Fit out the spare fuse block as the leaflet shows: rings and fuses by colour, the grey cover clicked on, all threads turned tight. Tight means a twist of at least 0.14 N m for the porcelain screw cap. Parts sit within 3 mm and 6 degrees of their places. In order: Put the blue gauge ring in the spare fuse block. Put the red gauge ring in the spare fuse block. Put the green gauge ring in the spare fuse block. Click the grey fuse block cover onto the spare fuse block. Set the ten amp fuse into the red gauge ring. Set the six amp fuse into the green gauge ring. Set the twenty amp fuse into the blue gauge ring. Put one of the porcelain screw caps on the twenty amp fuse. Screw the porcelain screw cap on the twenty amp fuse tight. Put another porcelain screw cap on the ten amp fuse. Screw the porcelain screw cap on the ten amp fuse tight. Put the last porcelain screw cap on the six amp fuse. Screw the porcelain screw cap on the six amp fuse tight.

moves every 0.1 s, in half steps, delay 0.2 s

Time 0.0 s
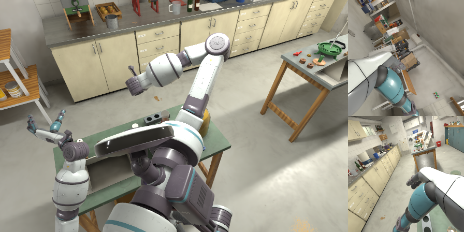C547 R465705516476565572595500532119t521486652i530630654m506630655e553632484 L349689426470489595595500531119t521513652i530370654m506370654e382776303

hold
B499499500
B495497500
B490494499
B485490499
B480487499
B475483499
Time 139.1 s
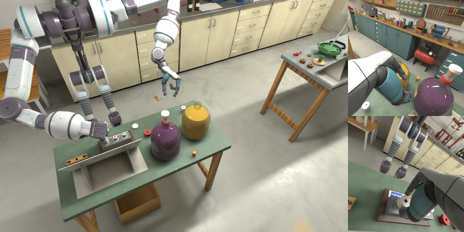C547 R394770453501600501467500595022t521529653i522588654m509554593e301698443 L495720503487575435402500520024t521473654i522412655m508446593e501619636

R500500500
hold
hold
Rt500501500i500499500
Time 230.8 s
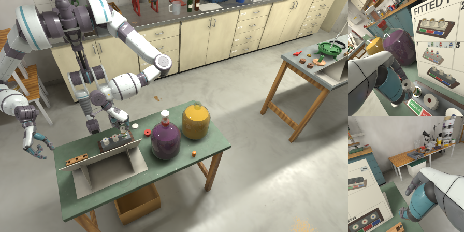C547 R325755417563575481470500404024t521527653i522589655m508554593e209720526 L421760465501600501401500515015t522467653i523419655m509445579e482694539

L502498500500558500500
L501500504500546500500
L500498502500524502500
hold
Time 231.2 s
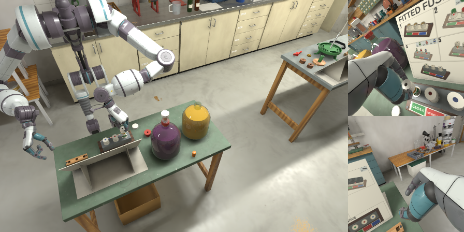C547 R325755417563575481470500404024t521527653i522589655m508554593e209720526 L421760465502600501412501547015t522467653i523419655m509445579e487687542

hold
L500500498498500500500
hold
hold
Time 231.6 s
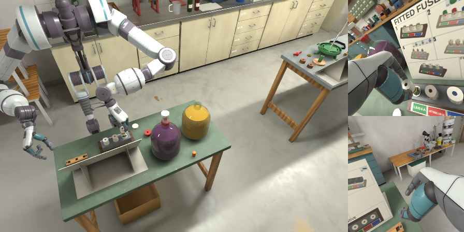C547 R325755417563575481470500404024t521527653i522589655m508554593e209720526 L420760465501600501415500552015t522467653i523419655m509445579e489685545

Le499508504
Le494534518
Le486558532
Le482568539
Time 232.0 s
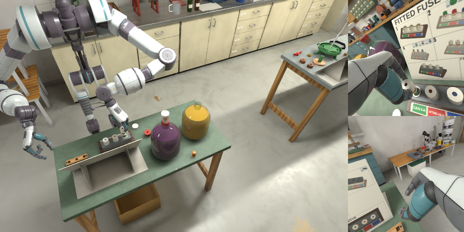C547 R325755417563575481470500404024t521527653i522589655m508554593e209720526 L420760465501600500415500552015t522467653i523419655m509445579e489686545

Le479566537
Le476566538
L500502500e473566537
Le469564535
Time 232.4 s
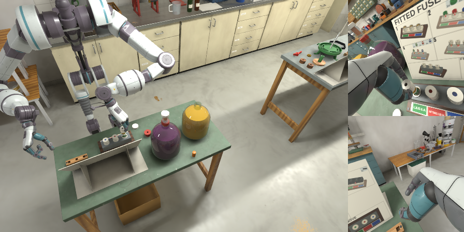C547 R325755417563575481471500404024t521527653i522589655m508554593e209720526 L420760465500600501415500552015t522467653i523419655m509445579e486698552

Le467564536
Le463562535
Le460562533
Le456562532
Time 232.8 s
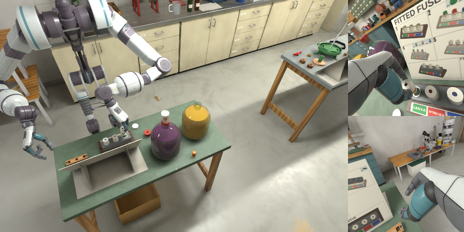C547 R325755417563575481471500404024t521527653i522589655m508554593e209720526 L421760465500600501415500552015t522467653i523419655m509445579e478714561

Le453560531
Le449558530
Le445558530
Le443556529
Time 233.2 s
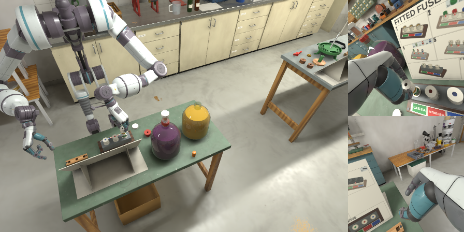C547 R325755417563575481471500404024t521527653i522589655m508554593e209720526 L420760465500600501415500552015t522467653i523419655m509445579e469726567

Le440554527
Le436552526
Le432550525
L500500500e429548524
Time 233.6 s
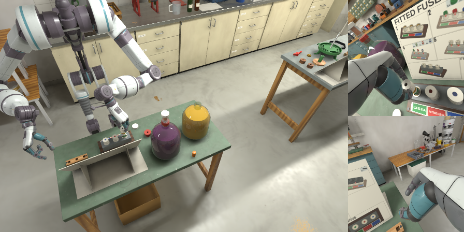C547 R325755417563575481471500404024t521527653i522589655m508554593e209720526 L420760465500600501415499552015t522467653i523419655m509445579e460735572

Le425546523
Le422544519
Le420540517
Le416538516
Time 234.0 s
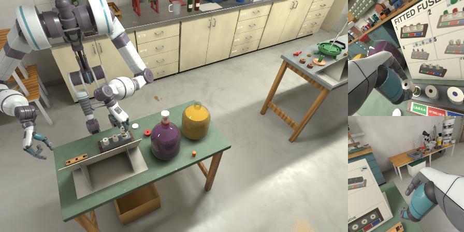C547 R325755417563575481471500404024t521527653i522589655m508554593e209720526 L421760465500600501415499552015t522467653i523419655m509445579e445745576

Le431528511
hold
hold
L502500500
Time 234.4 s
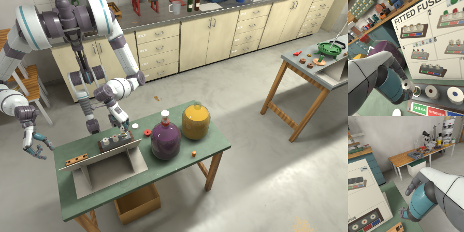C547 R325755417563575481470500404024t521527653i522589655m508554593e209720526 L420760465500600501415500552015t522467653i523419655m509445579e428753580

hold
hold
L500508500498500498500
L500518500497500497500
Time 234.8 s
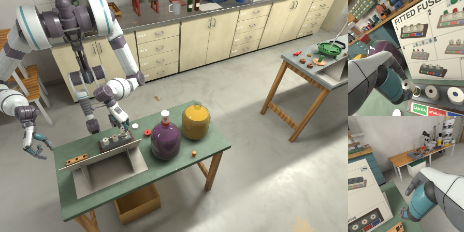C547 R325755417563575481470500404024t521527653i522589655m508554593e209720526 L421760465501600500415500552015t522467653i523419655m509445579e428753580

L500526502497500497500
L500526500
L500528500
L498528498
